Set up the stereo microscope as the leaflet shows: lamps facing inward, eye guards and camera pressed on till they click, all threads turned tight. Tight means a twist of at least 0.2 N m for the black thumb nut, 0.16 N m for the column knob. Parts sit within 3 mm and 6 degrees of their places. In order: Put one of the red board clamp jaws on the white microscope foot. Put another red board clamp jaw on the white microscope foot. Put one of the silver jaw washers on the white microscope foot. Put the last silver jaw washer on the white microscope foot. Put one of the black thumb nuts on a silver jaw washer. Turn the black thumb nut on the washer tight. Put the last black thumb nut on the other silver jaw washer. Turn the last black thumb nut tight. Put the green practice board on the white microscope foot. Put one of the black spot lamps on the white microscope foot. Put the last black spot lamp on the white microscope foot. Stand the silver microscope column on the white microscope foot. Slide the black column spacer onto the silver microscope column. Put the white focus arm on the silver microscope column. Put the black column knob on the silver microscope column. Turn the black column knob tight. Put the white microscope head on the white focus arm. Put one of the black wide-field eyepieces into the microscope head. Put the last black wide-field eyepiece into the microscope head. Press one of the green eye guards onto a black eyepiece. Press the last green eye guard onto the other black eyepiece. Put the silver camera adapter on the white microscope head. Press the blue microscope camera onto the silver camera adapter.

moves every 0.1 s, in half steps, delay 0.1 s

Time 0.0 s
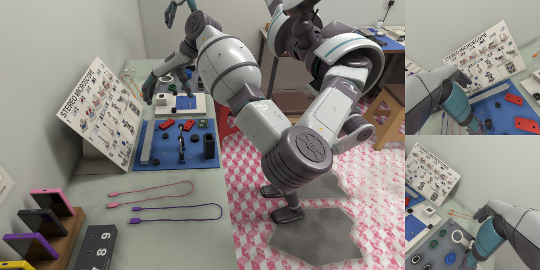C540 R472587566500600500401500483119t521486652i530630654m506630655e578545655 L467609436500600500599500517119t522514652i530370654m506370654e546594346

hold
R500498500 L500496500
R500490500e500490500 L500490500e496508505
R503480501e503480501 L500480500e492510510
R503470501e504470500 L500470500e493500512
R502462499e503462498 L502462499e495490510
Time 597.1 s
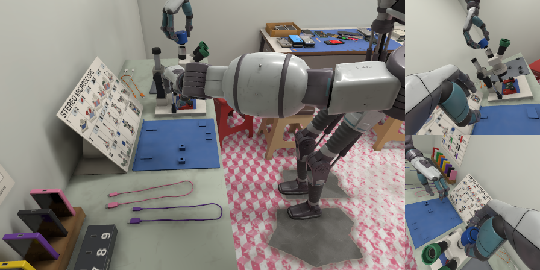C540 R473579505509600501416508446040t521526653i534587654m509587654e553497611 L472610437478591536548542423047t521476653i534408655m509408654e596553355

R502516499
R500508500
R497504499
R496502500
R497500499499500503500
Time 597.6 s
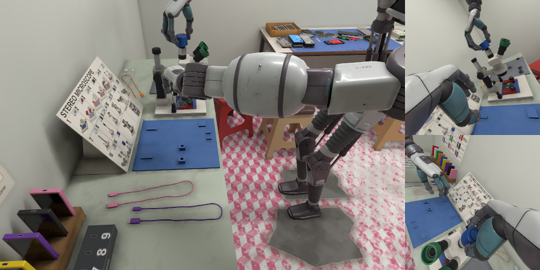C540 R473582505508600502416508446040t521526653i534587654m509587654e553498611 L472610437478591536548542423047t521476653i534408655m509408654e596553355

R499500498499500506500
R503502501499500510500e506490506
R506504501498500515500
R508504502498500515500
R508506502499500513500
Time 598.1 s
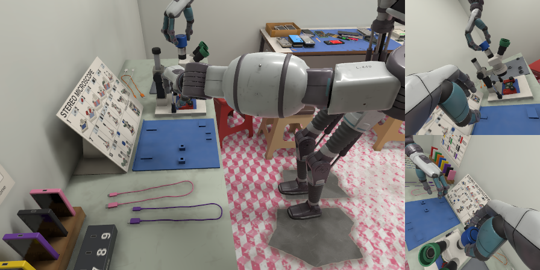C540 R473583505499600501416500446040t521526653i534587654m509587654e554497613 L472610437478591536548542423047t521476653i534408655m509408654e596553355

R504506500
R503506501
hold
R502500499
hold
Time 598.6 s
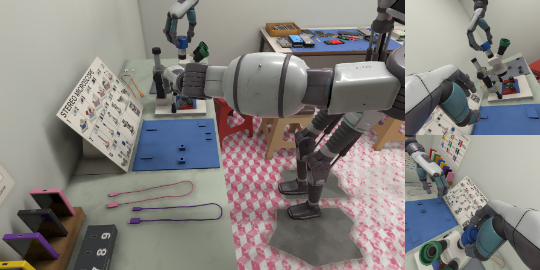C540 R474584505495600500416496446040t521526653i534587654m509587654e555498614 L472610437478591536548542423047t521476653i534408655m509408654e596553355

hold
hold
R500504500m499483494
R500508500
R498512501
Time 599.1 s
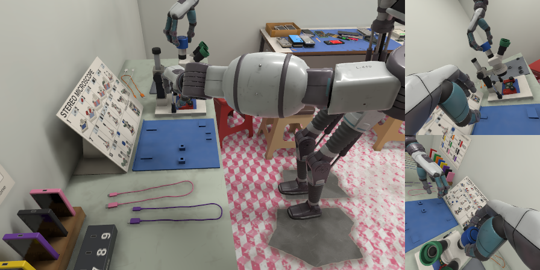C540 R474584505495600500416496446040t521526653i534587654m509587654e555498614 L472610437478591536548542423047t521476653i534408655m509408654e596553355

R498518501e497504499
R498522501e497506499
R498526501e497510499
R497526502i498485496m499485495e498510501
Re498508501
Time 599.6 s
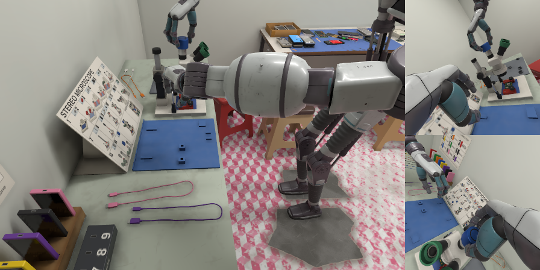C540 R474585505495600500416496446040t521526653i534586654m509587654e555498614 L472610437477591536548542423047t521476653i534408655m509408654e596553355

R497514502
R497504502500500500500
R497494502
R499488503
R501486502
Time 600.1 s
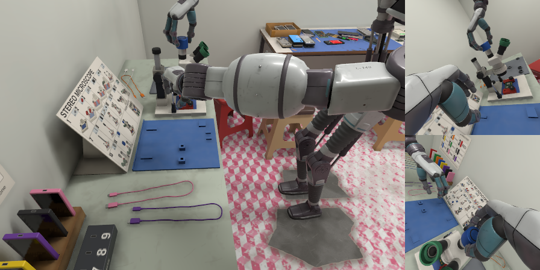C540 R474584505495600500416496446040t521526653i534586654m508587654e555498614 L472611437478591536549542423047t521476653i534408655m509408654e596553355

hold
hold
hold
hold
hold
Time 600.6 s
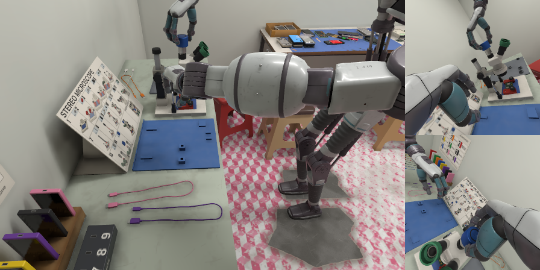C540 R474583505495600500416496446040t521526653i534586654m508587654e555497615 L472610437478591536548542423047t521476653i534408655m509408654e596552355

R498500501
hold
hold
hold
R499510498t502525494i499489497m500488496
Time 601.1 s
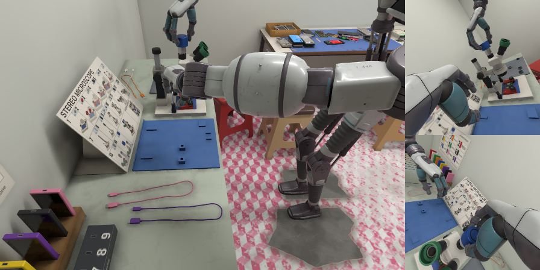C540 R474583506495600500416496446040t521526653i534586654m508587654e555497615 L472610437478591536548542423047t521476653i534408655m509408654e596552355

R499516498503500501500t501509499i500496499m500496499
Rt500499500i500501500m500501500
hold
Ri499501500m500501500
Rt500500499
R500502500t500498500i500503500m500503500
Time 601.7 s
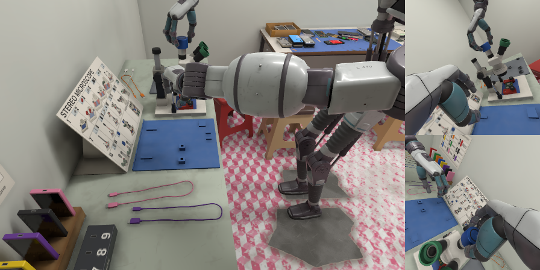C540 R474585505495600501416496446045t521523653i534588654m508589654e555498614 L472610437478591536548542423047t521476653i534408655m509408654e596552355

Rt500494500i500508500m500508500
Rt500493500i500509500m500509500
Rt501496500i500506500m500505500
Rt501500500i500502500
hold
Rm501500500
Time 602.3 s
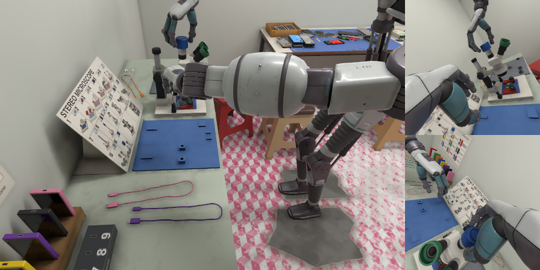C540 R474585505494600501416496446059t521518653i534597654m508597654e555498614 L472610437478591536548542423047t521476653i534408655m509408654e596552355

R502500499
hold
R500498500
Re501492497
hold
R500488500t500496500i500504500m500504500
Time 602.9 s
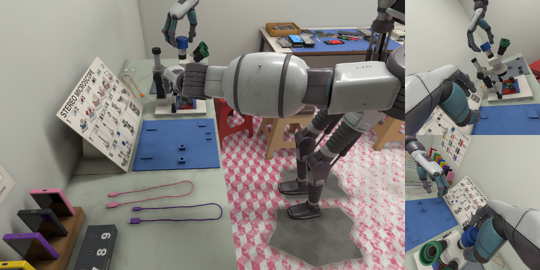C540 R474584505494600501416496446058t522518653i534597654m509597654e555497613 L472610437478591536548542423047t521476653i534408655m509408654e596553355

R501468502t500493500i500507500m500507500
R504448502t500490500i500510500m500510500
R507442503497500499500t500489500i500511500m500511500e514474510
R520440501t500489500i500511500m500511500e519468514
R540440503t500489500i500511500m500511500e525466520
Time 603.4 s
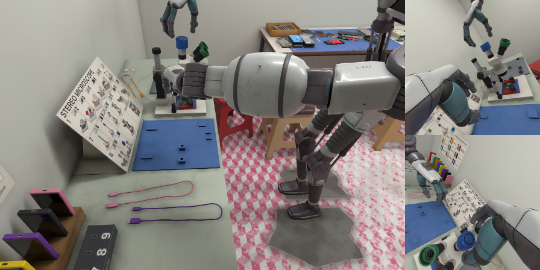C540 R476572506495600500416495446086t521505653i534612654m509611654e558491616 L472610437478591536549542423047t521476653i534408655m509408654e596553355

R554436503t500489500i500510500m500511500e529464524
R560438502t500489500i500509500m500511500e531464526
R562442503t500489499i499506501m500511500e529466524
R560442502t500492499i499504501m499508500e531466523
R546452501i500505499
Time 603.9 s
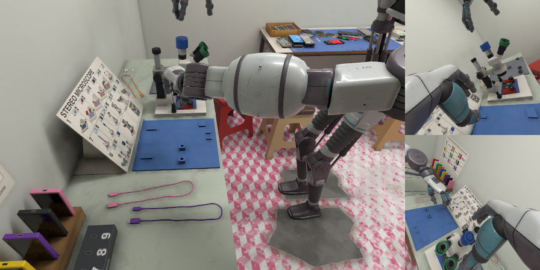C540 R491556506494600500416495446119t521488652i533626655m509629655e566482623 L472610437478591536548542423047t521476653i534408655m509408654e596553355

R523474502m500502500
R506500501
hold
hold
hold
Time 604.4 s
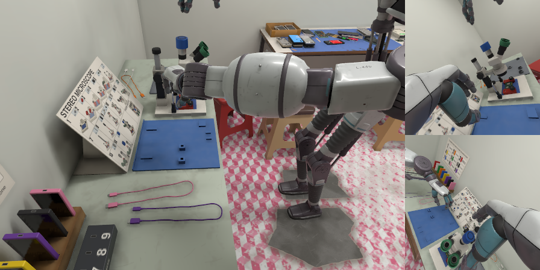C540 R494553506495600500416496446119t521486652i534630654m509630655e568481624 L472610437478591536548542423047t521476653i534408655m509408654e596553355

hold
hold
hold
hold
hold
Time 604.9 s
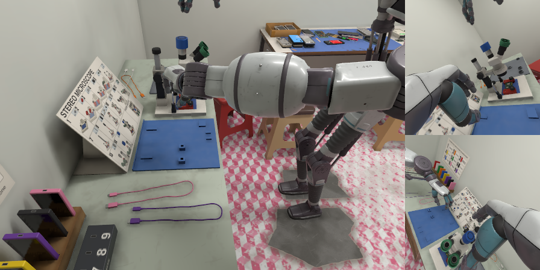C540 R494553506495600500416496446119t521486652i534630654m509630655e568481624 L472610437478591536548542423047t521476653i534408655m509408654e596552355

hold
hold
hold
hold
hold
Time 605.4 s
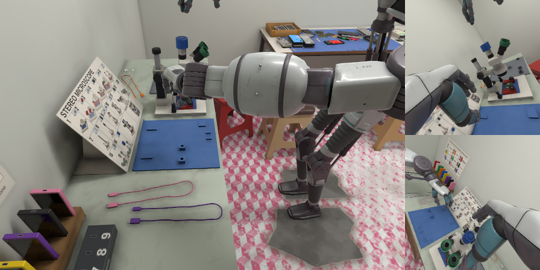C540 R494553506495600500416496446119t521486652i534630654m509630655e568481624 L472610437478591536548542423047t521476653i534408655m509408654e596552355

hold
hold
hold
hold
hold
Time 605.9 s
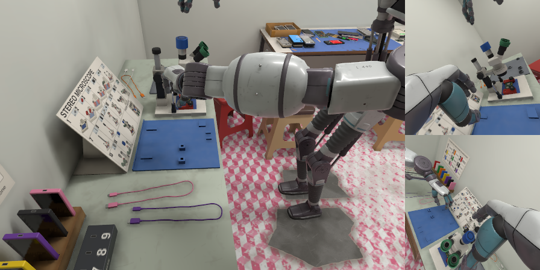C540 R494553506495600500416496446119t521486652i534630654m509630655e568481624 L472610437478591536548542423047t521476653i534408655m509408654e596553355

done
